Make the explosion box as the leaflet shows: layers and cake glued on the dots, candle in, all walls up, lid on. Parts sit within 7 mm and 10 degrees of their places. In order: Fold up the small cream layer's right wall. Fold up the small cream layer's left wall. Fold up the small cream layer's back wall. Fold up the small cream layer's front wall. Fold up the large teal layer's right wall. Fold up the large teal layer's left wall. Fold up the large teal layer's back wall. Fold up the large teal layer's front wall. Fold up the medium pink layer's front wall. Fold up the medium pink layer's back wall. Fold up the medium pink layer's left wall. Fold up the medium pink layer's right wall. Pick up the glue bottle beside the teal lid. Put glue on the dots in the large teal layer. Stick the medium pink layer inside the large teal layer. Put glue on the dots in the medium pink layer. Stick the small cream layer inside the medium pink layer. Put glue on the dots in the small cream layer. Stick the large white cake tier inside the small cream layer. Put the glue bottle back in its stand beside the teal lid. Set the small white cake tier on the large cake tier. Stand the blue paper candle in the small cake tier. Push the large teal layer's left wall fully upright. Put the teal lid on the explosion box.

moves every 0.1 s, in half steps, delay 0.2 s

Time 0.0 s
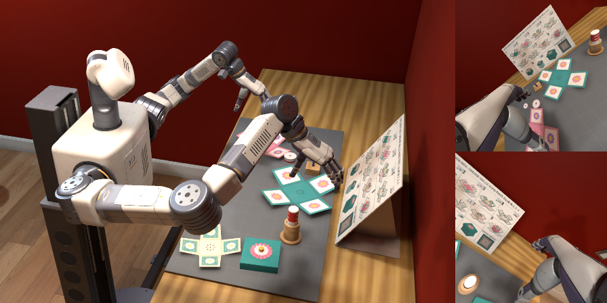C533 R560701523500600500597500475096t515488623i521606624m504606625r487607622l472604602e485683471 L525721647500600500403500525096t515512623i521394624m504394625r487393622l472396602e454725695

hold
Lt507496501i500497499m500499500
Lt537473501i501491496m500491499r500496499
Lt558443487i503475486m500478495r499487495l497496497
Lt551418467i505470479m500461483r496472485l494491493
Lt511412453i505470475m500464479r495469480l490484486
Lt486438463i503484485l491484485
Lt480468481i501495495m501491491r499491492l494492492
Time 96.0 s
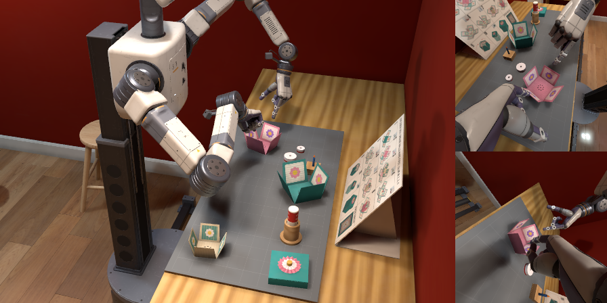C533 R527748647539591490525500597000t533578595i529610621m506540564r490538558l478537554e490720550 L543745704446583512461463584065t517506625i516394624m506457573r490461563l479462558e516644761

Rt499498502m500500501
Rt498484516i498499501m500499512r500500501 Lr500499501
Rt494457529i497497502m499510540r500500502l501501501
Rt489431529i496496503m500541557r500501505l501500501
Rt486428514i497497502m500564546l501501504
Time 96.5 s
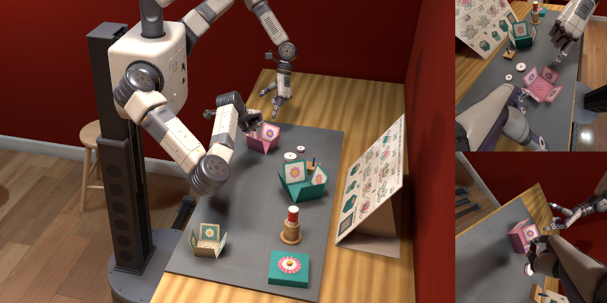C533 R527748647539591490525500597000t532570604i528610622m506538571r490538559l478537554e490720550 L543745704446583512461463584071t515512623i515395624m506457574r490460566l478461560e516644761

Rt487449500i498498501m501557521
Rt492473495r500500502
Rm501511499r500501502
Rl501501501
Rm500502500
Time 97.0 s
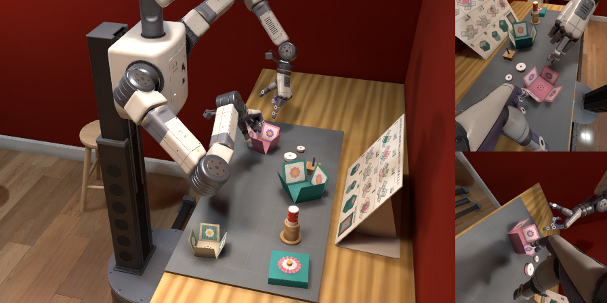C533 R527748647539591490525500597096t516490624i524606624m506604625r490539564l478538558e490720550 L543745704446583512461463584071t515512623i515395624m506457574r490460566l478461560e516644761

Rr500501501l500501501
R505498485501500502500t500511501i500485501m500487500 L503498495500498497500t500483502i500511502
R513494457502500506500e485472458 L504498483502492493500
R521488426504500510500t500513501i500487500m500487500e472458434 L505500472504486489500t500485501i500513501
R525486404502500511500t500512500i500489500m500488500 L505500464504486486500t500490500i500511500e506480482
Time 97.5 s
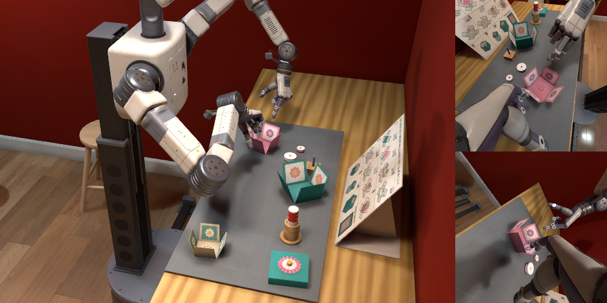C533 R528747644538592490525500597083t515496624i524593626m506596625r490540566l478539559e488717546 L544745703448585511458463583055t515500625i515404626m506457574r490460566l478461560e516643760

R527484394502500511500t500512500i500488500m500488500 L507500459504486486500t500490500i500510500e510478475
R529484396503500513500t500512500i500488500m500488500 L507500459504486486500t500487500i500510500e513476470
R530484394503500513500t500511500i500495500m500494500 L508500461504484486500t500489500i500510500e515474466
R530486394502500511500t500503500i500496500m500495500 L508500461504484486500t500491500i500510500e516472460
R529486396504500510500t500503500m500496500 L507500459504484486500t500491500i500512500e518466447
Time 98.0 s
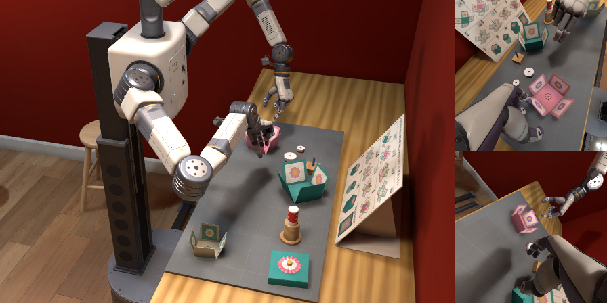C533 R534744618528596493525500597050t515513624i524578625m506580625r490540566l478539560e476705527 L546746693457590508443466575030t515483625i515420626m506457574r490460566l478461560e519637753

R529486396504500510500t500499500i500499500m500499500 L507502459505486488500t500491500i500512500e520462435
R527486403502500511500t500506500i499497500m500498500r500500499l501500499 L507502462504486489500t500497499i500505499e519460428
R523490417501500510500t500503500i500499500r500500501l501500500 L505502469502488490500t500490497i501511497m500500498r500500498l501500498e516466430
R519492430502500509500t500506499i500497499m500497499r500500499 L503502473503490492500t500497499i500505499m500499500r499500500l501500500e512480453
R519492433502500509500t500499500i500501500m500499500r500500501 L502502475503492492500t500491498i501510498m500500498r500500499l500500499e509498479
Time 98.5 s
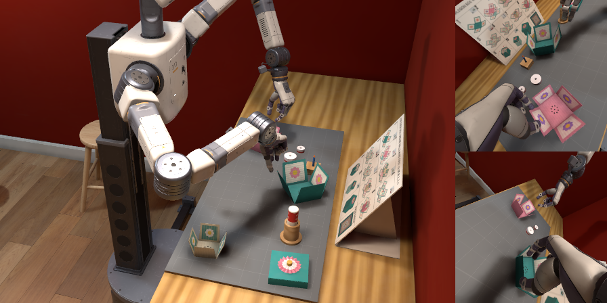C533 R541740593519598495525500597042t515518625i523575625m506576625r490540565l479539559e466697519 L548746683466594507431470566012t516473624i516434625m506457574r490460566l479461559e524627737

R521490426501502507500t500499500 L505502472503490492500t501488497i502512497m500500497r500500497l500500497e510510496
R523490419501500507500m500501501 L505504469502488490500t500503501i500497501m500500501r500500501l500500501e512524511
R526490408501500510500 L507504465504486489500t499507502i498492502e516544528
R528490401502500511500 L510504462504486486500m500500502r500500502l500500502e519558534
R529490396502500511500 L511506461504484486500i499496501m500500501r500500501e524562524
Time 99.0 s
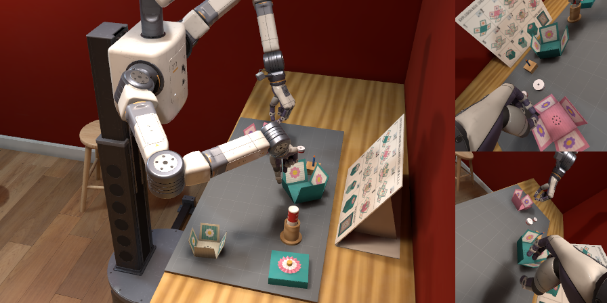C533 R546738573512599497525500597042t515518624i523575625m506576625r490540566l479539560e463695517 L549747675473596507423474559005t516468623i516439624m506456573r490460565l479461559e527632737

R529492396502500511500 L508510461504484486500e526560512
R525498410502500511500 L507512468504484486500e526548499
R519506428502500511500 L504514478504486486500
R513504457502500509500 L502510487502490490500
R506502482
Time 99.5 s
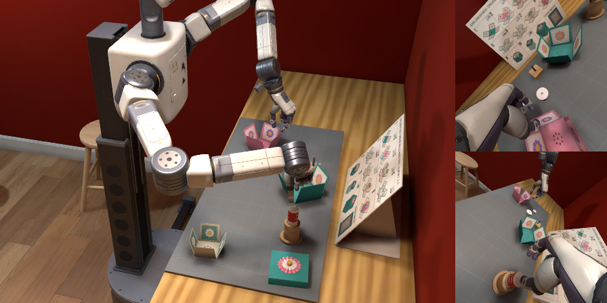C533 R552737549502600500525499597042t515518624i523575625m506576625r490540566l479539560e468693519 L552749666484598508413483547010t515471624i515435625m506456574r490460566l478461559e533644739

hold
R498500501
hold
R500512500
R500542500497502500500
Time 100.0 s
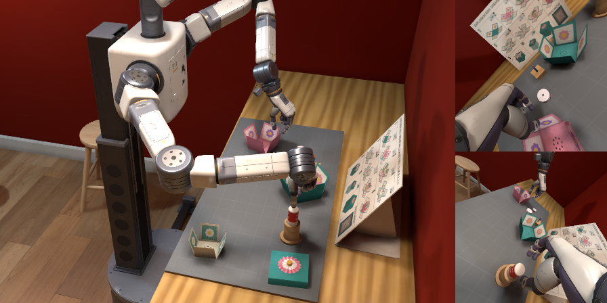C533 R552737547500600501525499597042t515518624i523575625m506576625r490540566l479539560e469693520 L552750666486599507412484545010t515471624i515435625m506456574r490460566l478461559e534646738

R498562501
R498558501
R499540498t500505500i500495500m500495500
R500528500
R498520501t500505500i500495500m500495500
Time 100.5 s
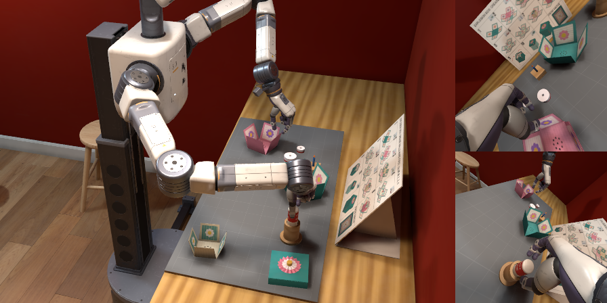C533 R552749547500600499526501597041t515519624i523575625m506575625r490540566l479539560e469697521 L552750666486599507412484545010t515471624i515435625m506456574r490460566l478461559e534646738

Rt500504500i500495500m500495500
R500502500t500504500i500495500m500495500
Rt500504500i500495500m500495500
Rt500504500i500495500m500495500
Rt500501500i500499500m500499500
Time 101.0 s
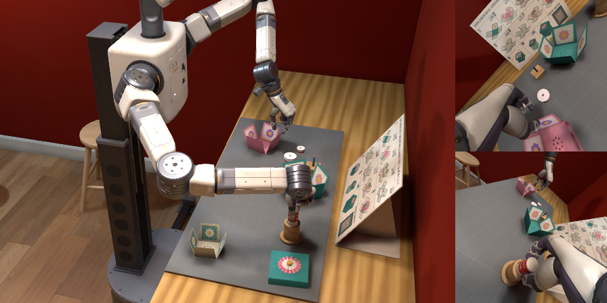C533 R552751547500600499526501597027t515525625i524567626m506567626r490540566l479539560e469698521 L552750666486599507412484545010t515471624i515435625m506456574r490460566l478461559e534646738

Rt500506499i500497499m500498499r500500499l500500499
Rt501511497i499496498m500496498r500500497l500500497
R502492499
R500478500t501512497i499494499m500494498r500500497
R500450500t500511498r500500497l501501498
R500426503l501501498
R506434522r500500497l501501498
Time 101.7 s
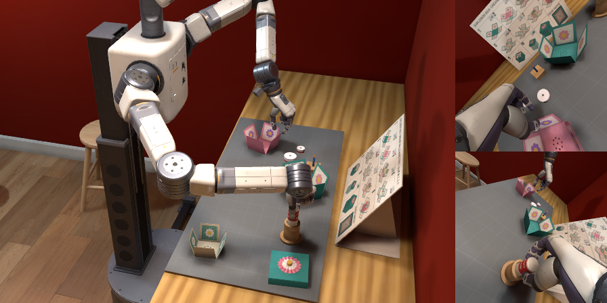C533 R552748547500600499526501597024t515527624i524566626m506566625r490540563l479539557e469697520 L552750666486599507412484545010t515471624i515435625m506456574r490460566l478461559e534646738

R512462545t501511497r500500497l500500498e517484504
R518484566
R523486578r500501497l500500498
R524486588
R524482588
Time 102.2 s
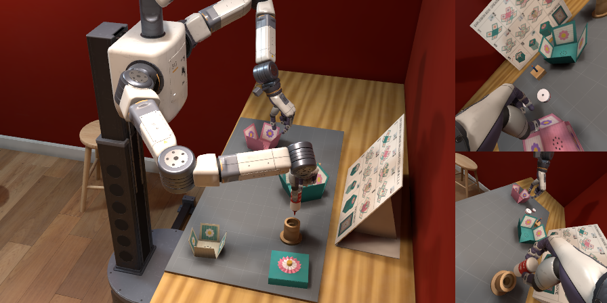C533 R555737557500600499526501597024t515526624i524565626m506566625r490540559l479540553e473694522 L552750666486599508412484545010t515471624i515435625m506456574r490460566l478461559e534646738

R524482588r500501499l500501499
R524484588e545492527
R524488588
R524486588r499501499l500501499
R522488589
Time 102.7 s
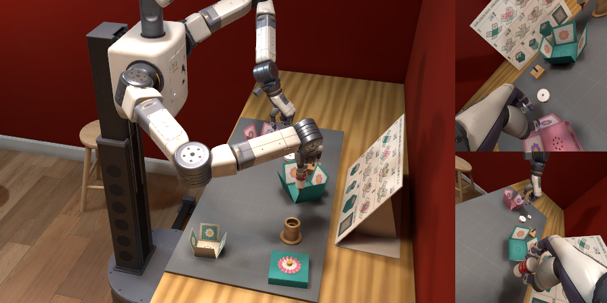C533 R561733579500600499526501597024t515526624i524565626m506566625r490541557l478541552e484693529 L552750666486599508412484545010t515471624i515435625m506456574r490460566l478461559e534646738

R522490587
R520498575500500500500
R516506561
R509506535
R503502513
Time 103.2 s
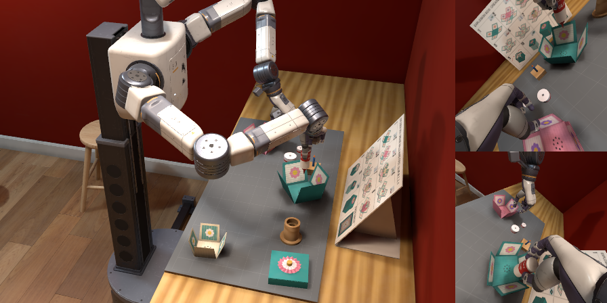C533 R567731601500600499526501597024t515526624i524565626m506566625r490542556l478542551e494694538 L552750666486599508412484545010t515471624i515435625m506456574r490460566l478461559e534646738

hold
hold
R500500500
R503504503 L500500500
R504516510504498502500t502511498i499494498r500501500
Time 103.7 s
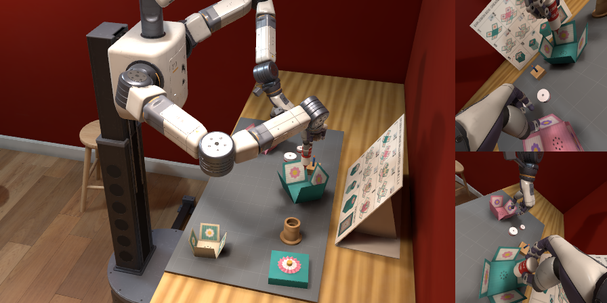C533 R568731604500600499526501597024t515526624i524565626m506566625r490542556l478542551e495694539 L552750666486599507412484545010t515471624i515435625m506456574r490460566l478461559e534646738

R506538513505498503500e505514512
R505570512
R502588506
R500576503
R500552500
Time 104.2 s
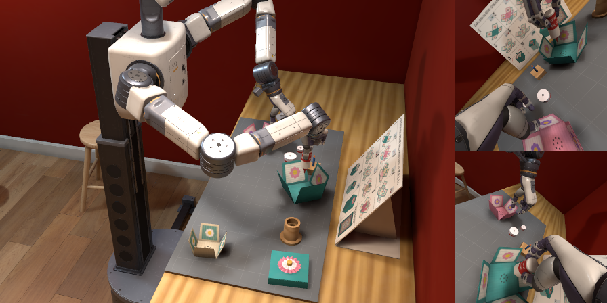C533 R568742606498600502525499597024t516526625i524565625m506565625r490543556l478542551e495700542 L552750666486599507412484545010t515471624i515435625m506456574r490460566l478461559e534646738

R500536500
R500526500
R500518500
R500512500
hold
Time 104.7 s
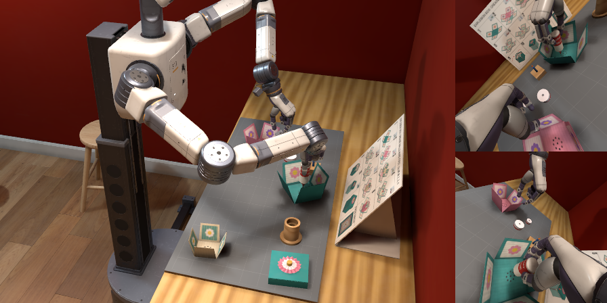C533 R569754606499600502525499597024t516526625i524565625m506565625r490543556l478542551e495705544 L552750666486599507412484545010t515471624i515435625m506456574r490460566l478461559e534646738

R496500501
R489498502
R482498500
R481500493
R484500485
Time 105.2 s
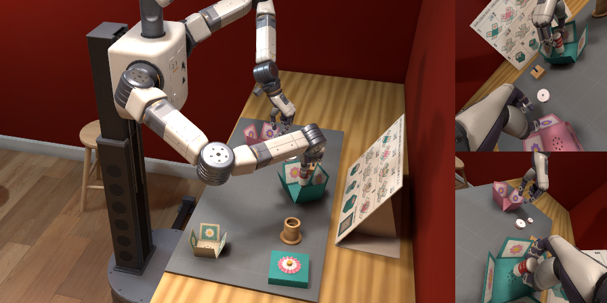C533 R567755606499600501525499597024t516526625i524565625m506565625r490543556l478542551e493705543 L552750666486599507412484545010t515471624i515435625m506456574r490460566l478461559e534646738

R491500481
R499500480
R507500481
R512500484e506490500
R519498491
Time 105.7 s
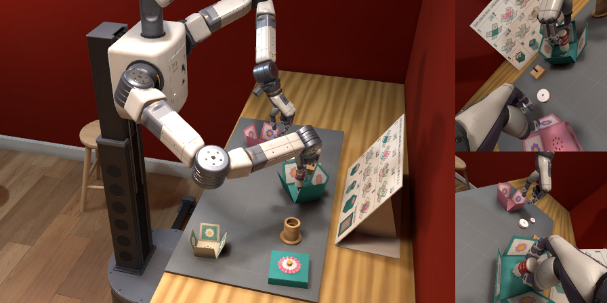C533 R565755602499600502525499597024t516526625i524565625m506565625r490543556l478542551e491705540 L552750666486599507412484545010t515471624i515435625m506456574r490460566l478461559e534646738

R521500500
R521500509
R515500514
R510498518
R503500519
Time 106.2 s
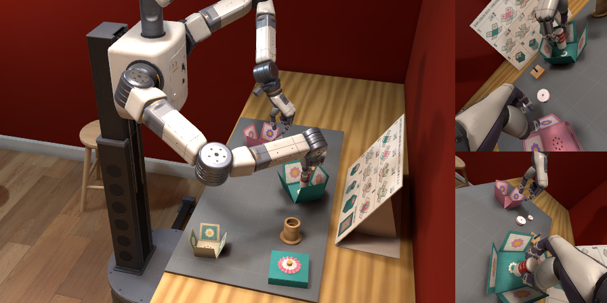C533 R569755602498600502525499597024t516526625i524565625m506565625r490543556l478542551e494704543 L552750666486599508412484545010t515471624i515435625m506456574r490460566l478461559e534646738

R496500517
R491498508
R487490498
R488488492
R489498491
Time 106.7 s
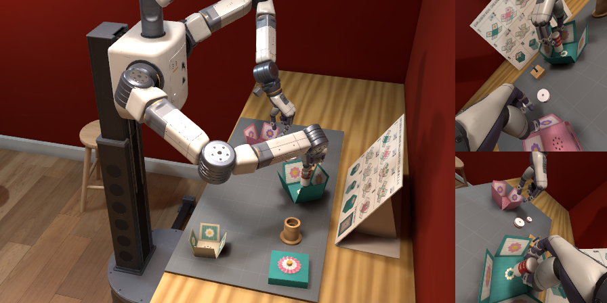C533 R569754605499600501525499597024t516526625i524565625m506565625r490543556l478542551e494704543 L552750666486599507412484545010t515471624i515435625m506456574r490460566l478461559e534646738

R493508492
R497510497
R500504500
hold
R500496500
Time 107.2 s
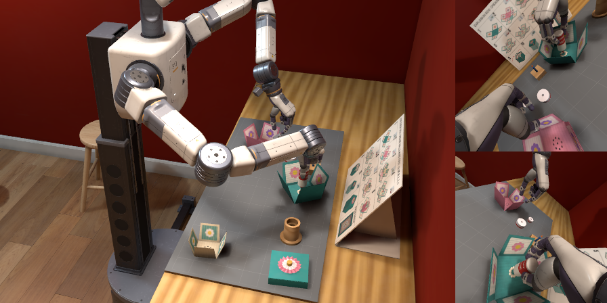C533 R567754604499600502525499597024t516526625i524565625m506565625r490543556l478542551e493704542 L552750666486599507412484545010t515471624i515435625m506456574r490460566l478461559e534646738

R500482500
R500466500
R500450500
R500450500
R500468500
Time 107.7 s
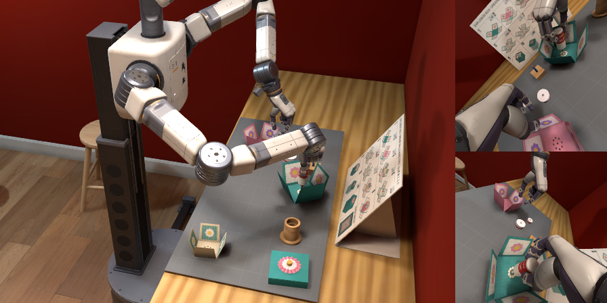C533 R567750604499600501525499597024t516526625i524565625m506565625r490543556l478542551e493702541 L552750666486599507412484545010t515471624i515435625m506456574r490460566l478461559e534646738

hold
Rt500511497m500495498
hold
R500498500 L500502500
R500474500 L497516503
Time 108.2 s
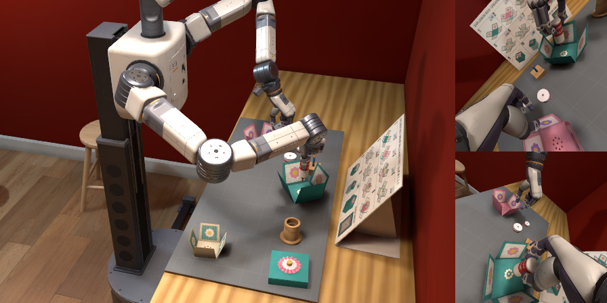C533 R567744604499600501525499597024t516526625i524565625m506565625r490543556l478542551e494700540 L552750666486599507412484545010t515471624i515435625m506456574r490460566l478461559e534646738

R499444498e506468492 L492534507
R494438481 L491542508
R485454458 L491540508t500496500i500504500e510526496
R475472432 L493530504t500495500i500505500e509510486
R467484410 L494522502t500495500i500505500e508498482
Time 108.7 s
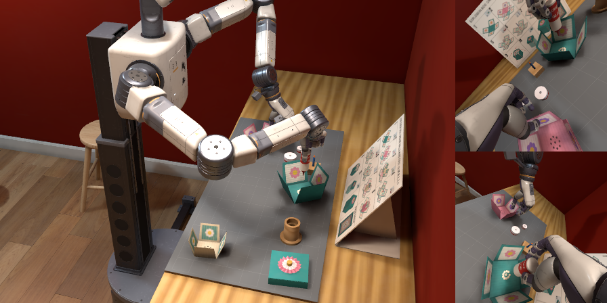C533 R567735601499600501525499597024t515526624i524565625m506565625r490543556l478542551e492695537 L551757667486599507412484545010t515471624i515436625m506456574r490460566l478461559e536651738

R463492402 L497512500t500496500i501505500e505496488
R462498401 Lt500496500i501505500e502498493
R463504405 Lt500496500i501505500
R464508404 Lt500496500i500505500
R470516420 Lt500496500i500505500
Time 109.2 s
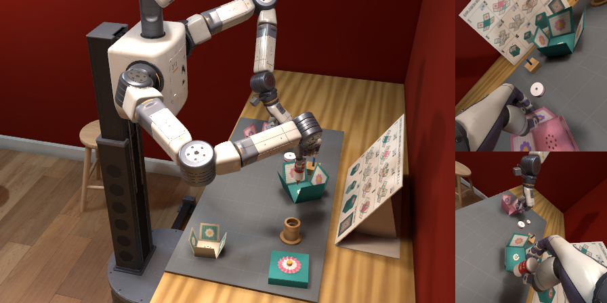C533 R558732578499600502525499597024t515526624i524565625m506565625r490543556l478542551e478694525 L550761667486599507412484545000t515464624i516443626m506456574r490460566l478461559e537651735

R477522437500502500500 Lt500496500
R487520466 L500502500t500495500
R495510485498500501500 Lt501497498i501505498m500500499
Lt501493497i502510496m500500497r500500498l501500498
R501498502 Lt501491496i502512495r500500497
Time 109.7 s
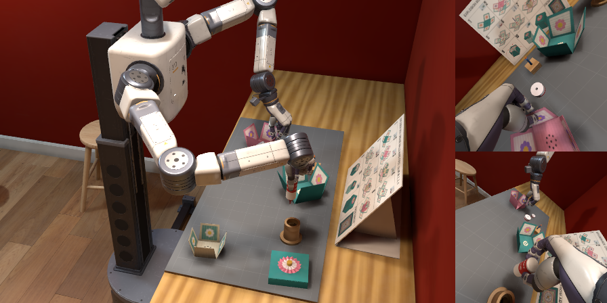C533 R551736562499600502526498597024t515526624i524565625m506565625r490543556l478542551e470695521 L550761667486599507412484545000t515460625i516447626m506456574r490460566l478461559e537651735

Li502510497m500500497l501499497
Lm500500497r500500497
L500496500m500500497r500500497l501500498
L500488500m500500497r500500497l500500498
L500474500
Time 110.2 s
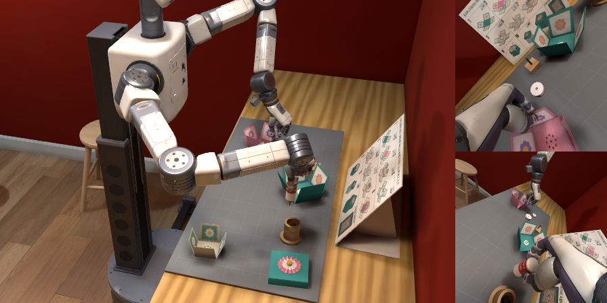C533 R551736562498600501525499597024t515526624i524565625m506565625r490543556l478542551e471695521 L550761668486599507412484545000t515461624i518449626m506456570r490460562l479460556e537651735

L498458501m500500497r500500497l500500498
L500438500e476462524
L500416500t502490497m500500497r500499497l500499498e464448531
L500406500e457440530
L500410500m500499498l500499498e458454534
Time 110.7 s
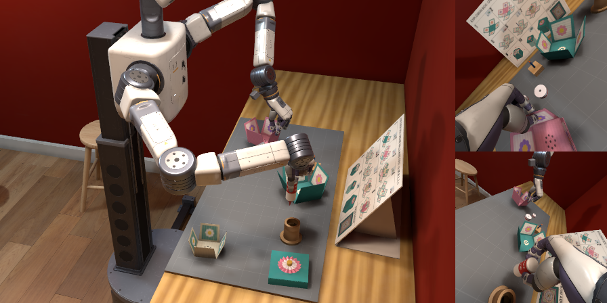C533 R552736562498600501525499597024t515526624i524565625m506565625r490543556l478542551e471695521 L550750668486599507412484545000t515461624i518449625m506456566r490460559l479460553e532642739

Rt502512498 L499430498
L500464500i500508497m500499498r499499499l500499499
hold
hold
L500500500i501507497r500498499
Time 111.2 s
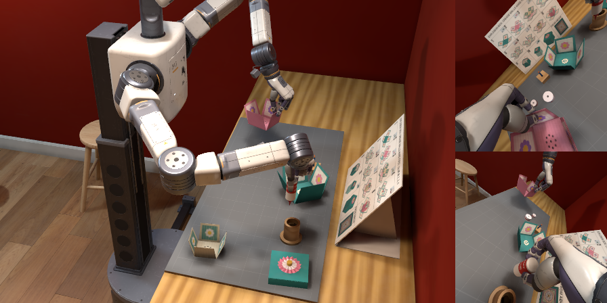C533 R551736562499600501525499597024t516526625i524565625m506565625r490543556l478542551e471695521 L549733668486599507412484545000t515461624i517450625m506455563r490459557l478459551e525635744

hold
R498500501 L498500501
R500500503 L500500503 B500499500
R501500504 L502500506 B500497500
R502500509 L502500506 B500496500
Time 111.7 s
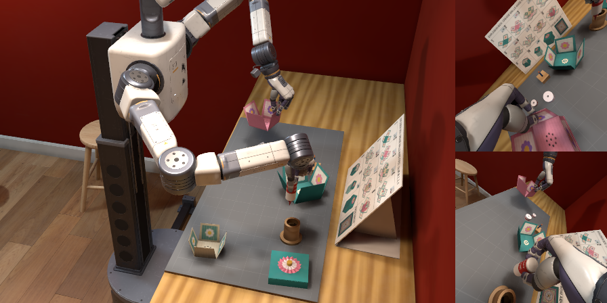C533 R551736562499600501525499597024t516526625i524565625m506565625r490543556l478542551e471695521 L549733668486599507412484545000t515462625i517451625m507455562r490457556l478458551e525635744

R502500509 L501500507 B500496500
R502500511 L502500511 B500495500
R503498513 L505500515 B500494500
R505500515 L505500515 B500493500
R505500515 L505500515 B500493500
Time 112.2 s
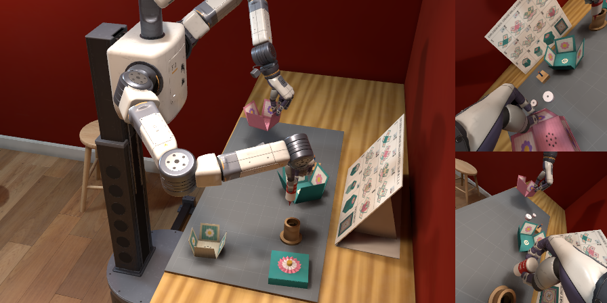C533 R551736563498600501525499597024t516526625i524565625m506565625r490543556l478542551e471695519 L549733668486599507412484545000t515462625i517451625m507455562r490457556l478458551e523635744

R504500517e508496503 L504500517 B500491500
R504500520e507492502 L504500520 B500490500
R504500523e505498503 L504500523 B500490500
R505500524 L507500523i501505498 B500489500
R507500526 L507500526499500498500 B500488500
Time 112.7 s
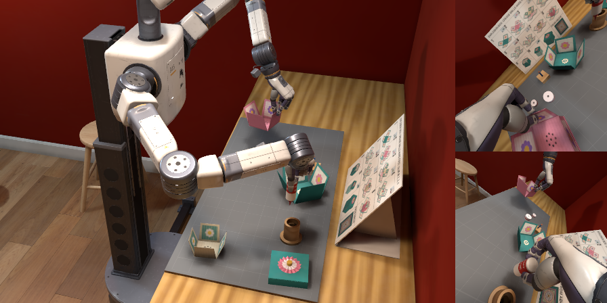C533 R551736562498600501525499597024t516526625i524565625m506565625r490543556l478542551e472694515 L549733668486599507412484545000t515462625i517451625m507455562r490457556l478458551e519636744

R507500526 L507500526 B500488500
R507500526 L507500526 B500487500
R508498530 L508500530 B500486500
R508498530t500512497i500495499 L508500530 B500486500
R508500530 L508500530 B500485500
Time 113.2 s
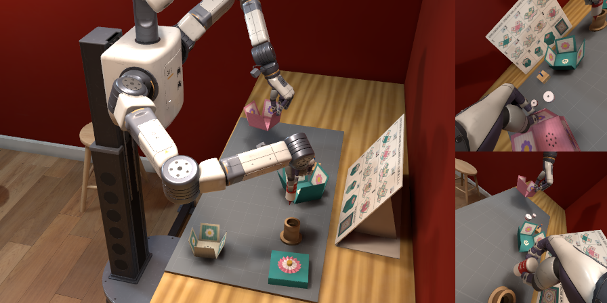C533 R552736563498600501525499597024t516526625i524565625m506565625r490543556l478542551e474695511 L550733668486599507412485545000t515462625i517451625m507455562r490457556l478458551e512638743

R508500533 L509500532 B500484500
R508500533 L508500533 B500484500
R509500535 L509498535t503488496 B500484500
R509500535 L509498535 B500484500
R510498536 L509500535 B500483500
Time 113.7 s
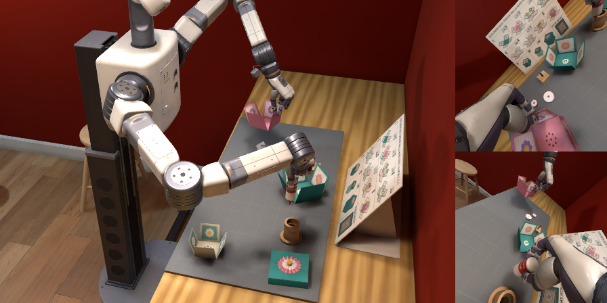C533 R552736563498600501525499597024t515526625i524566626m507566625r490543556l478542551e476696506 L550733668486599507412485545000t515462625i517451625m507455562r490457556l478458551e504640742

R509498535 L510500536 B500483500
R509500535e516496512 L510500536 B500483500
R509500535 L509500535 B500483500
R509500537 L509500537 B500483500
R509500537 L509500537 B500483500
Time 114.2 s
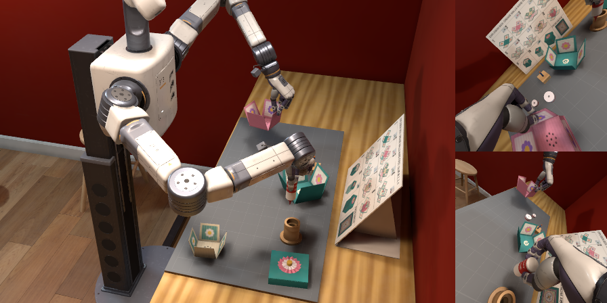C533 R552736563498600501525499597024t515526625i524566626m507566625r490543556l478542551e478696500 L550733668486599507412485545000t516462625i517451625m507455562r490457556l478458551e496643739

R510500536 L509500535 B500483500
R510498536 L509500535 B500483500
R509500535 L509500535 B500483500
R509500535 L509500535 B500483500
R509500535 L509500535 B500484500
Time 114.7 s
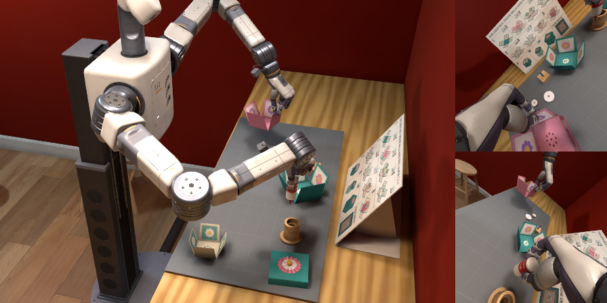C533 R552736563498600501525499597024t515526625i524566626m507566625r490543556l478542551e481697496 L550733669486599507412485545000t516462625i517451625m507455562r490457556l478458551e487648735

R508498533 L509500535 B500485500
R508500533t502511497 L509500535 B500485500
R509500532 L509500532 B500485501
R508500530 L508500530 B500485501
R506498529e515494514 L506500529e484520512 B500486500
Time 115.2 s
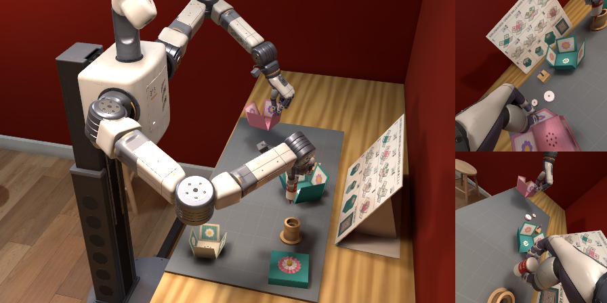C533 R552736564498600501525499597024t516527625i524566626m507566625r490543556l478542551e484697493 L550733669486599507412485545000t516462625i517451625m507455562r490457556l478458551e480653731

R506500529e513496515 L506500529 B500487499
R508500528e513494515 L507500526 B500487500
R507500526e510498515 L507500526 B500488500
R505498524 L507500523 B500489500
R506498522 L506500522 B500490500
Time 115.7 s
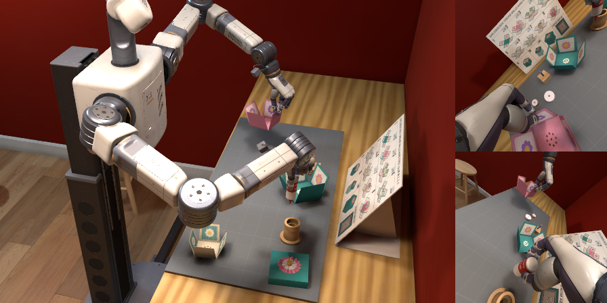C533 R552736564498600501525499597024t516527624i524566626m507566625r490543556l478542551e485696490 L550733669486599507412485545000t516462625i517451625m507455562r490457556l478458551e474655726

R504500520 L506500522 B500490500
R504500520 L504500520 B500491500
R503500516 L503500516 B500492500
R505500515 L505500515 B500493500
R503500513 L505500515 B500494500
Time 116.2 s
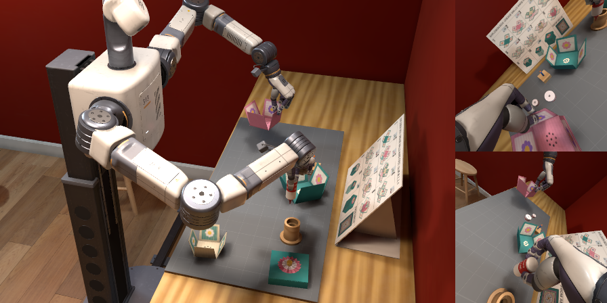C533 R552736564498600501525499597024t516527624i524566626m507566625r490543556l478542551e486697489 L550733669486599507412484545000t516462625i517451625m507455562r490457556l478458551e472655722

R503498513 L502500511 B500495500
R504498510 L502500509 B500496500
L501500507 B500496500
R501500504 L501502504
L500500503
